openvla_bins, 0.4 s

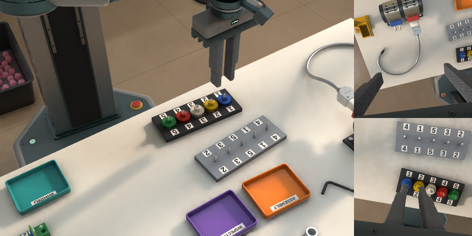R 95 -87 991, 2 68 73, -83 42 -37, 24. L 336 -284 883, 2 68 73, -90 33 -28, 128. Camera 769, -3 -68 -73

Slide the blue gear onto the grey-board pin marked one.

132 140 151 127 125 125 47 128 128 128 128 128 128 255
